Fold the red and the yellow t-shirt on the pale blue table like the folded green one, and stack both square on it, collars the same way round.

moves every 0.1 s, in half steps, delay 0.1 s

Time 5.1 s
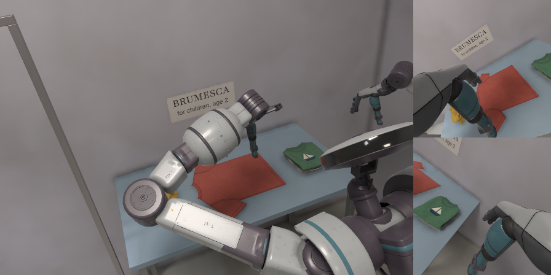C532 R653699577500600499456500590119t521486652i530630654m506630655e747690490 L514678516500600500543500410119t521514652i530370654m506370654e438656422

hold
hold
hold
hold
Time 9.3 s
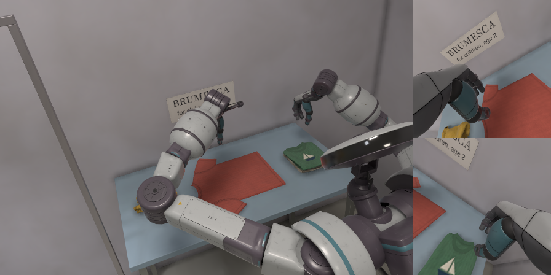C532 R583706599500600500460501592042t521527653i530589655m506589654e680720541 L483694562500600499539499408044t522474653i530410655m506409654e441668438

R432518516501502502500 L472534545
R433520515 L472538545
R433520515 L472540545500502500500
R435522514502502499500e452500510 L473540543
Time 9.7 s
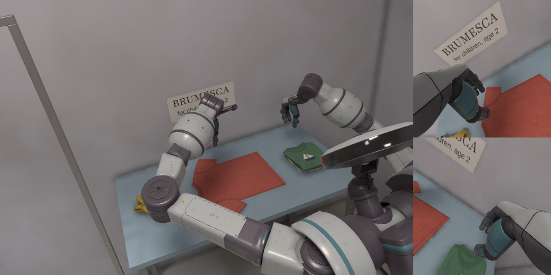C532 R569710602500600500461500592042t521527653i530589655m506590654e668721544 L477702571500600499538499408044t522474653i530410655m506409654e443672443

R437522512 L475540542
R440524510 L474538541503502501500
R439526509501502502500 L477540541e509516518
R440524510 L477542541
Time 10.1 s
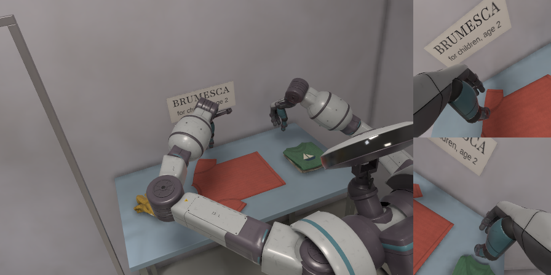C532 R556715604500600500463500593042t521527653i530589655m506590654e658721545 L472710580500600499537499407044t522474653i530410655m506409654e446676447

R442524509501502502500 L477542541
R444526505 L477544539501502502500
R446532504500502500500 L479546537
R447540506 L478552536
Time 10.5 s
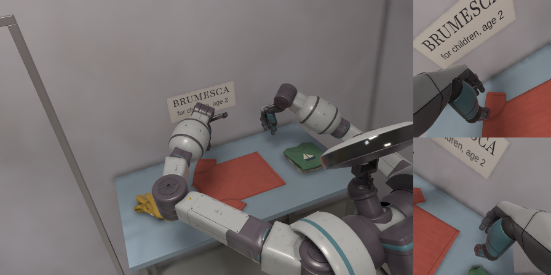C532 R545720605500600500464500593042t521527653i530589655m506590654e648723546 L467719588500600499536499407044t522474653i530410655m506409654e448680453

R448550505 L481558536
R451558505e472520494 L480566535500502500500e514526522
R452564503501502502500e474522493 L481568534e514526522
R454568503 L482570531e515530519
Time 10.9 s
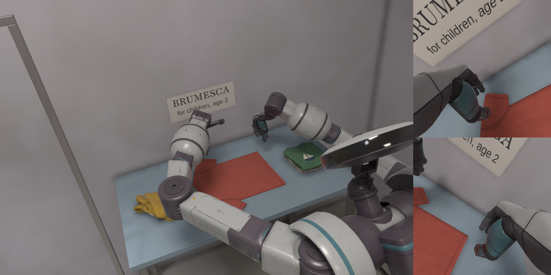C532 R534732606500600500465500594042t521527653i530589655m506590654e642727545 L463731596500600499535499406045t522474653i530410655m506409654e452686458

R460568500 L484570527e515534519
R464562500 L487562525e514530515
R474544500 L492546517
R483530499 L495528510
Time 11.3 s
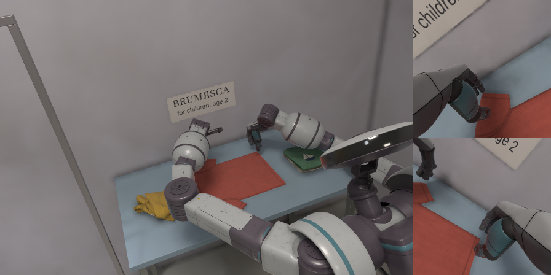C532 R527744606500600500465500594042t521527653i530589655m506590654e637732543 L460744601500600499535499406045t522474653i530410655m506409654e455692462

R494512499502502499500 L498514504
R499504498
L500500500
hold
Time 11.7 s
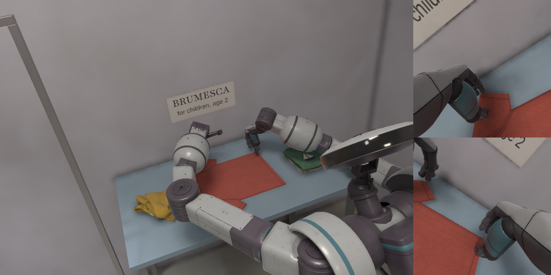C532 R526746606500600500466500594042t521527653i530589655m506590654e636733542 L460746601500600500535500406045t522474653i530410655m506409654e455693462

hold
R500502500 L500502500500502500500
Re502496496 Le502496499
Re504490495 Le503492498
Re503486493 Le504486500
Re505486492 L502504499e506488498
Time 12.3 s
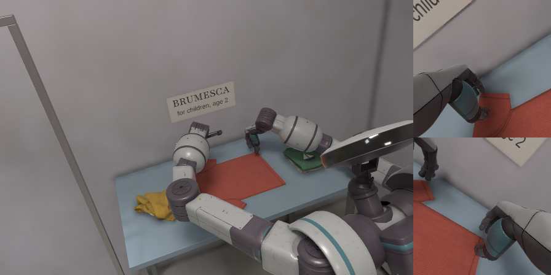C532 R526746606500600500466500594042t521527653i530589655m506590654e637731541 L460745601500600500534500406045t522474653i530410655m506409654e456691462

Re505484490 Le507486500
R500504500e505480490 Le509482499
Re506478487 Le509480499
Re506476487 Le509480499
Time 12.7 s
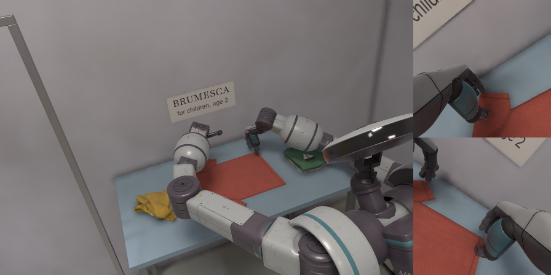C532 R526746606500600500466500594042t521527653i530589655m506590654e637727539 L460746601500600500534500406045t522474653i530410655m506409654e458688462

Re506476487 Le510480501
Re504476488 Le510480501
Re504476488 Le510480501
Re504476488 Le510480501
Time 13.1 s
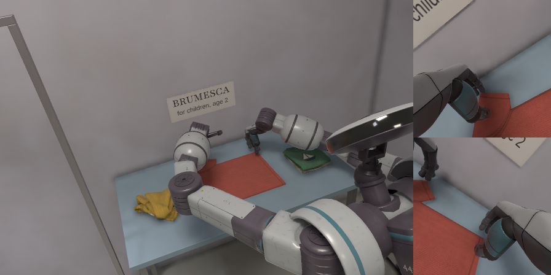C532 R526746606500600500466500594042t521527653i530589655m506590654e638722537 L460746601500600500534500406045t522474653i530410655m506409654e460684462

Re503476486 Le510480501
Re503476486 Le512480500
Re503474486 Le512478500
Re504472488 Le512478500
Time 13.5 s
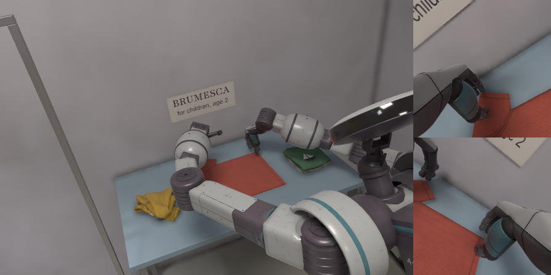C532 R526746606500600500466500594042t521527653i530589655m506590654e639717534 L460746601500600499534499406045t522474653i530410655m506409654e462679462

R500500500e502472489 L502500499e513478501
R502500499e502472489 Le513478501
Re501472487 Le516476502
R501498502e501476490 L497498499e513482501
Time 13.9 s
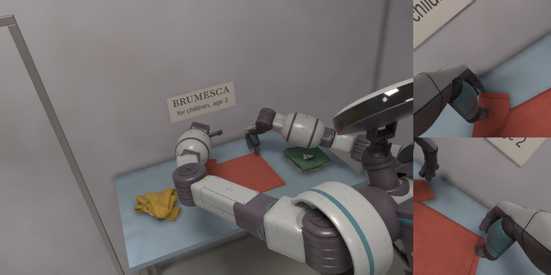C532 R526746606500600500466500594042t521527653i530589655m506590654e639711532 L460746601500600500534499406045t522474653i530410655m506409654e465675463

R500498500e500484493 L500498500e508488502
R500500500e501492497 L500500500e504494500
Re502494499 Le502494499
hold
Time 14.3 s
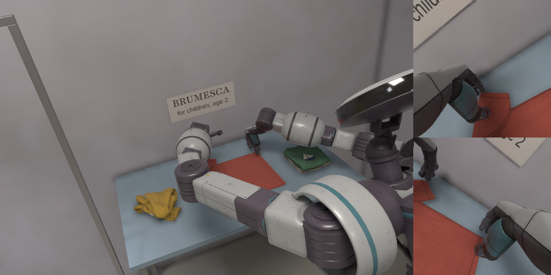C532 R526746606500600500466500594042t521527653i530589655m506590654e639708531 L460746601500600500534499406045t522474653i530410655m506409654e466673463

hold
R500498500
R500500500 L501500502
R500504500 L499504503
R499510498 L500510504
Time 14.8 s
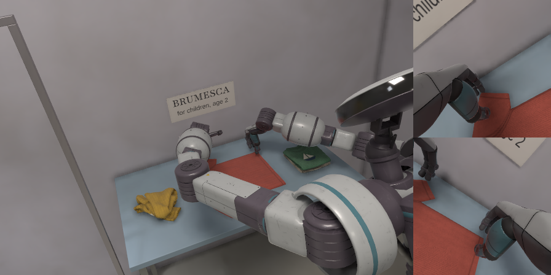C532 R526746606500600500466500594042t521527653i530589655m506590654e639708531 L460746601500600500534500406045t522474653i530410655m506409654e467673463

R497514499 L499514506
R497516499 L502516506
R497514499 L502514506
R499512498 L502510506
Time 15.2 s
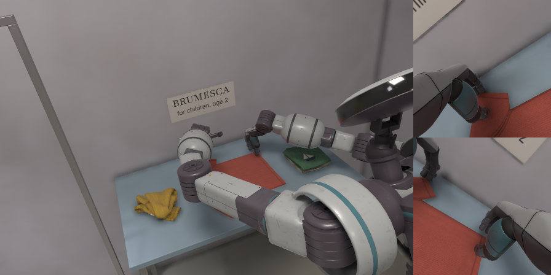C532 R525749606500600500466500594042t521527653i530589655m506590654e638710530 L460749603500600499534499406045t522474653i530410655m506409654e469675465

R499508498 L500508504
hold
R500500500
hold
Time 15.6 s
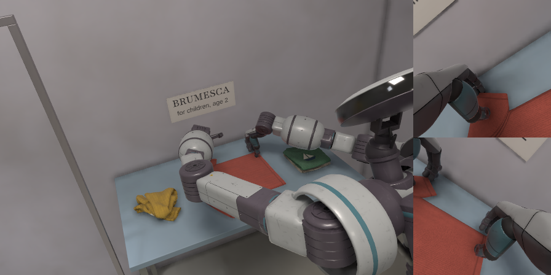C532 R525750606500600500466500594042t521527653i530589655m506590654e638710530 L460750603500600500534500406044t522474653i530410655m506409654e470676465

hold
R500502500 L500502500
L500504500
R500504500 L500506500
R500504500
hold
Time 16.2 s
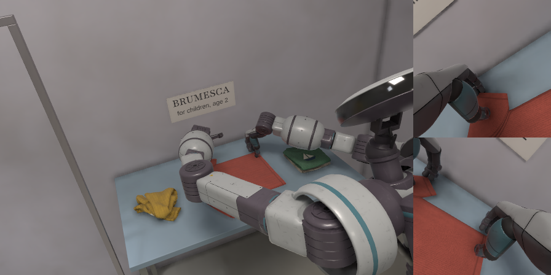C532 R525751606500600500466500594042t521527653i530589655m506590654e638711530 L460751603500600500534500406045t522475653i530410655m506410654e470676465

hold
Lt500501500
hold
Ri500498500m500498500 Lt500498500i500502500m500501501
R500500500t500504501i500494500m500495500 L501506497t500495500i500505500m500504500
R501502497 L501506494
R501502494t500504500i500494500m500495500 L501506494t500495500i500505500m500505500
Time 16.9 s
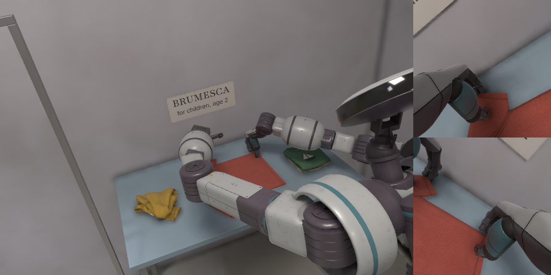C532 R525751606500600500466500594037t521529653i530586655m506587655e639711530 L460751603500600500534500406040t521473653i530413655m506412654e469676465

R501502494t500505500i500494500m500495500 L501506494t500496500i500505500m500504500
R502502496t500505500i500494500m500495500 L501506494t500496500i500505500m500504500
R502502496i500494500m500495500 L501506494t500496500i500505500m500504500
Rt500505500i500494500m500495500 L501506494t500496500i500505500m500504500
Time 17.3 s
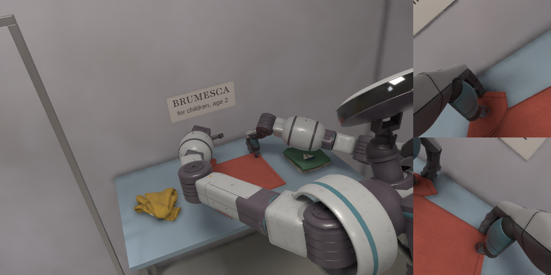C532 R526752604500600500466500594025t522534654i530579655m506581655e640711530 L461751602500600500534500406030t522468653i530418655m506417654e468676464

R501502497t500505500i500494500m500495500 L501506494t500496500i500505500m500504500
R501502494t500506500i500494500m500495500 L500506493t500496500i500505500m500504500
R501502494t500506500i500494500m500495500 L500506493t500496500i500506500m500504500
R501502494t500506500i500493500m500495500 L500506493t500496500i500506500m500504500
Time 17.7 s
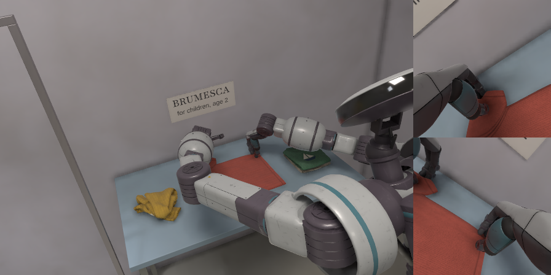C532 R526752603500600500466500594013t522540654i530572655m506575655e640712529 L461751601500600500534500406020t522464653i530424655m506422654e467676463

Rt500506500i500493500m500495500 L501506494t500496500i500506500m500504500
R501502497t500506500i500493500m500495500 L501506494t500496500i500506500m500504500
R501502497t500506500i500493499m500495500 L501506494t499496500i500506499m500504500
R502502496t500507499m500494499 L501506494t500496500i500507499m500504500
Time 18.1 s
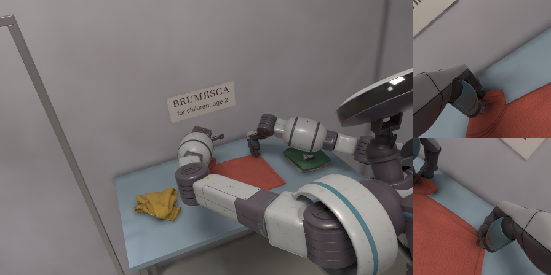C532 R526752602500600500466500594001t522545654i530565656m506569655e641712529 L461751600500600500534500406010t522459653i530431655m506426654e466676462

R502502496t500508499m500494500 L501506494t500496500i500506499m500504500
R501504497t500503499m500495500 Lt500496500m500504500
Rt500505499m500500499 Lt500495500i500504499m500504500
Rt501517494i499487495m500496497 L499506498t500495500m500504500
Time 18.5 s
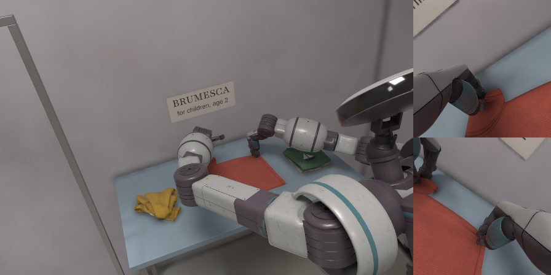C532 R527752602500600500466500594000t521547654i530565656m506563655e641712529 L462751599500600500534500406002t522455653i530435655m506431654e465676461

Rt503529489i499479492m501493496 Lt500499499i500501499m500504500
Rt504537484i498474488m501489495 Lt500499499m500505500
Li500502499m500505500
Li500501500m500499500
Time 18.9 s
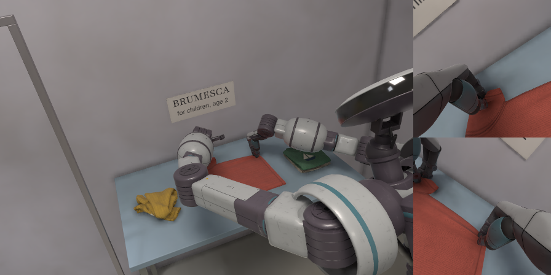C532 R527752602500600500466500594000t520549654i528564655m506563654e641712529 L462751599500600500534500406000t522455653i530434655m506436654e465676461

Lt501487496i499509497m500502498
Lt502475491i499516493m500505496
Lt504467486i499522490m500509495
hold
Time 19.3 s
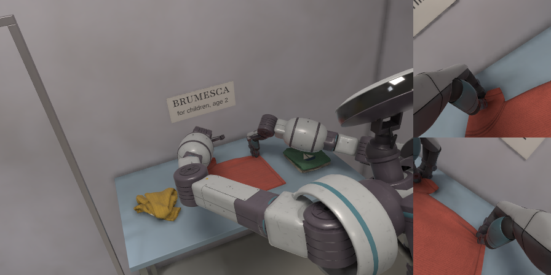C532 R527752602500600500466500594000t521551654i531563655m506563654e641712529 L462751599500600500534500406000t522453653i529434655m506439652e465676461

Lt504468486
Lm501506497
hold
Lt505467486i500523490
hold
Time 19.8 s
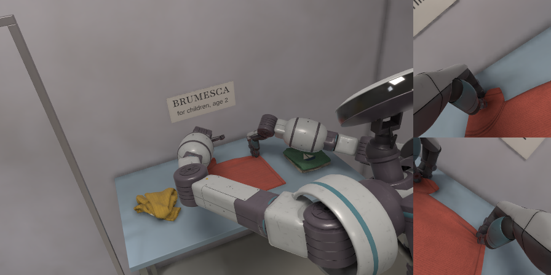C532 R527752602500600500466500594000t521551654i531563655m506563654e641712529 L462751599500600500534500406000t521453653i529434655m506440652e465676461

Lm501507497
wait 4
R498500501 L500500500
R500498500 L502494499
R500494500 L501482497
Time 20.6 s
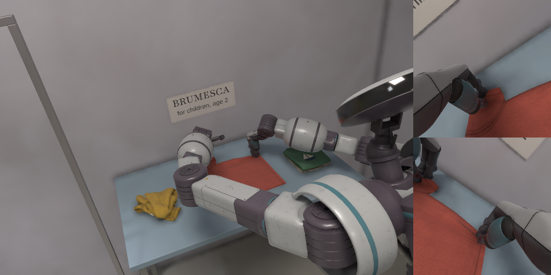C532 R527752602500600500466500594000t521551654i531563655m506563654e641712529 L462751599500600500534500406000t522451653i534435655m506440653e465676461

R502490499 L500472496
R501486497 L502464492e486476490
R502486496 L505464490e484474486
R502488496 L504464488
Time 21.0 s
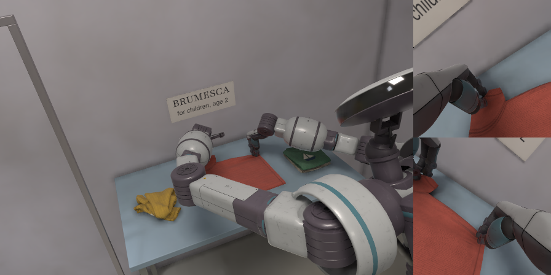C532 R527750601500600500466500594000t521551654i531563655m506563654e642712529 L462745597500600500534500406000t522451653i534435655m506440653e462672459

R502490496 L505470485
R501490494 L505470482
R501488494 L509470480
R502490492 L510472475
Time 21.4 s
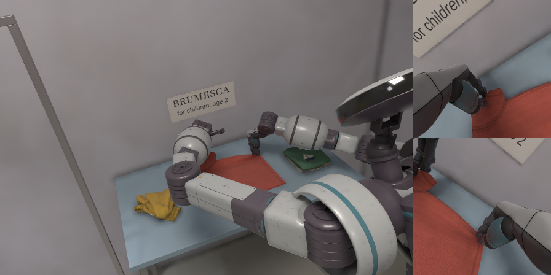C532 R527747600500600500466500594000t521551654i531563655m506563654e642711530 L463739594500600500534500406000t522451653i534435655m506440653e458669455

R503490491 L512474471
R505492490 L511478469500500500500
R505494492 L511480469
R503494491 L511482469e479484475
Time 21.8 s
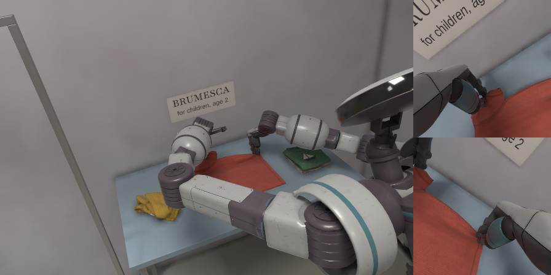C532 R528745598500600500466500594000t521551654i531563655m506563654e643711530 L466733588500600500535500406000t522451653i534435655m506440653e454667449

R502494489 L513484468e480486473
R504494488 L512486466e480488473
R502494489 L513488465e480492470
R504496488 L513492465e483492473
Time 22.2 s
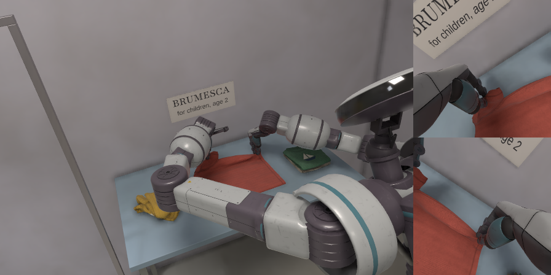C532 R529744596500600500466500594000t521551654i531562655m506563654e645712530 L468730582499600500535501406000t522451653i534435655m506440653e449664444

R503496491 L513494465
R505500490 L514498462
R504502488 L514500462
R504500488 L515502464
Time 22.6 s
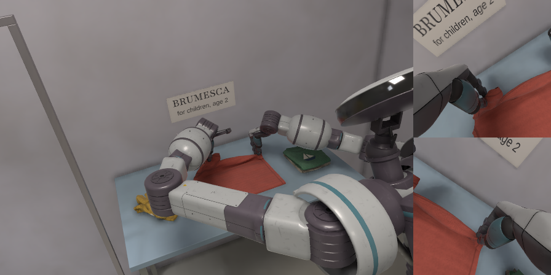C532 R529744594500600500466500594000t521551654i531562655m506563654e646712529 L471729574499600500535500406000t522451653i534435655m506440653e446663438

R505500490 L512504464
R505502490 L512506464
R504502488 L513506465e486496475
R502502489e508498502 L513508465e488496477
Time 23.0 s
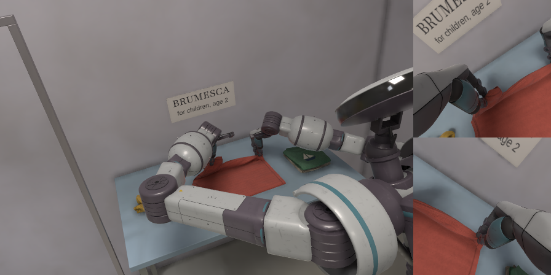C532 R530744592500600500466500594000t521551654i531562655m506563654e648713529 L473730567500600500535500406000t522451653i534435655m506440653e443664432

R503502491 L513510468e488500474
R503502491 L512516466e489506476
R504506488 L513520468e490508478
R503508491 L511524469e491508479
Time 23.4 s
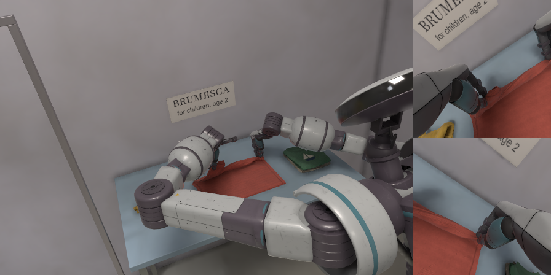C532 R531744590500600500466500594000t521551654i531562655m506563654e649713529 L476733560500600500535500406000t522452653i534435655m506440653e441665428

R503506493 L510524472
R502508492 L508528476
R503510493 L509530480
R502510496 L506532484
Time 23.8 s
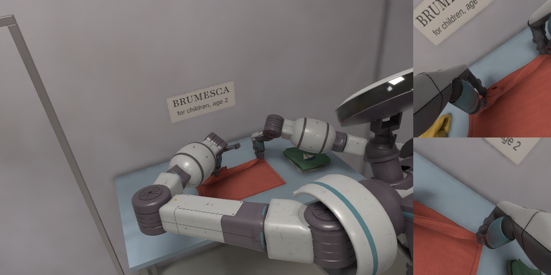C532 R532746588500600500466500594000t521551654i531562655m506563654e650714528 L478738554500600500534500406000t522452653i534435655m506440653e440667424

R502512496 L505534485
R501510497 L504532488
R501510497 L503530491
R502508499 L502524496
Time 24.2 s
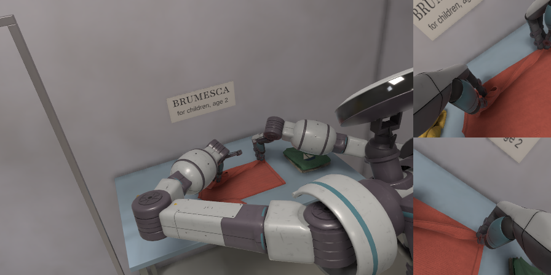C532 R532748587500600500466500594000t521551654i531562655m506563654e651715527 L479744552500600500534500406000t522452653i534435655m506440653e440670423

R502508499 L501518497
Le500498500
hold
hold
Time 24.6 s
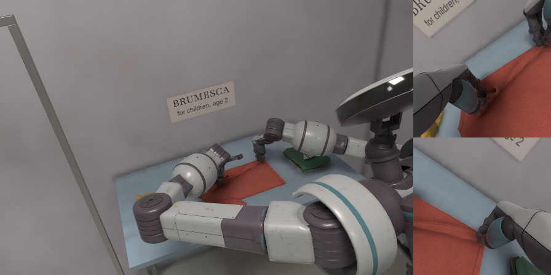C532 R532749587500600500466500594000t521551654i531562655m506563654e651715527 L479747551500600500535500406000t522451653i534435655m506440653e440671423

hold
hold
L498496504
R499498503 L497492507
R498498504 L496484512
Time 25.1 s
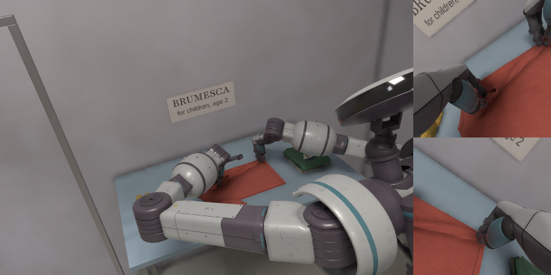C532 R532749587500600500466500594000t521551654i531562655m506563654e651715527 L479747552500600500535500406000t522451653i534435655m506440653e440671423

R497498507 L494480516
R497498507 L492474522
R498496508 L491476523
R497496507 L490476525
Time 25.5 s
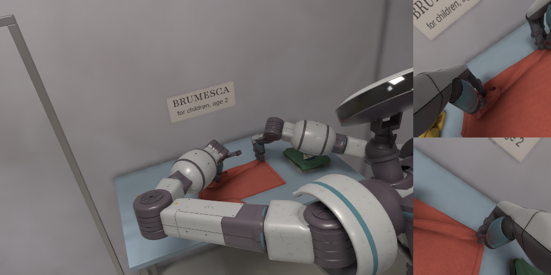C532 R532748588500600500466500594000t521551654i531562655m506563654e650715528 L478743555500600500535500406000t522451653i534435655m506440653e441669426

R497498507 L490482525
R495500508 L491486527e508490519
R497500509 L490492528e509490521
R497500509 L487494532
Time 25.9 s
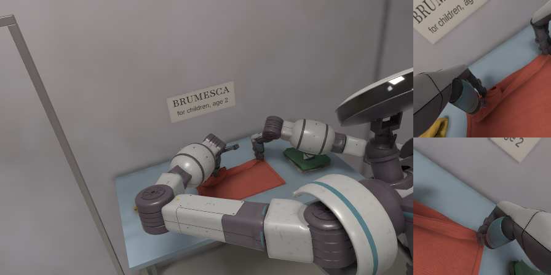C532 R531748590500600500466500594000t521551654i531562655m506563654e649714528 L476739560500600500534500406000t522451653i534435655m506440653e442667429

R498500511 L488498536
R496500512 L486500540
R494500513 L484500541
R496502512 L487500539
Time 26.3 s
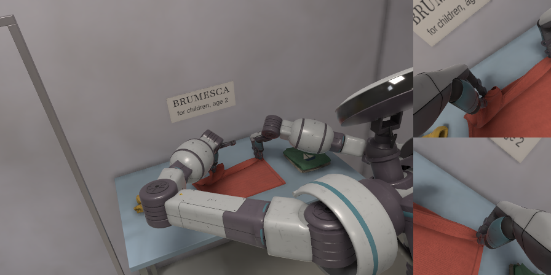C532 R530748592500600500466500594000t521551654i531562655m506563654e647714528 L473739568500600500534500406000t522451653i534435655m506440653e445668435

R498500511 L487498535
R498500508 L490498525e510496520
L494500516e506494513
L499502503
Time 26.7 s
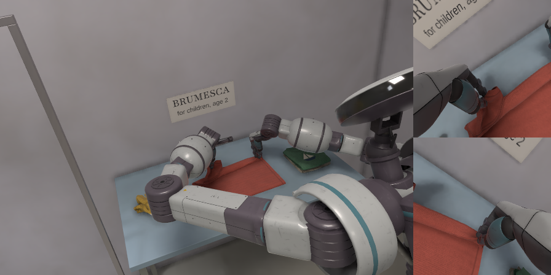C532 R529748594500600500466500594000t521551654i531562655m506563654e646713528 L471738574500600499535500406000t522451653i534435655m506440653e447667440

R501500494 L506506487
R503500491 L509510473
R505502485 L513514465
R506502487 L510516465
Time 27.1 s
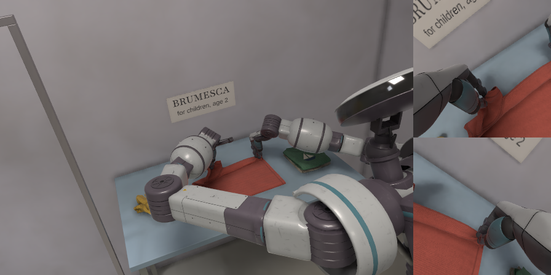C532 R530748593500600500466500594000t521551654i531562655m506563654e647714528 L472740571500600500535500406000t522451653i534435655m506440653e446668436

R505502490 L511516469
R503502491 L511520474
R502502489 L510522475
R503502491 L508522478e494502487
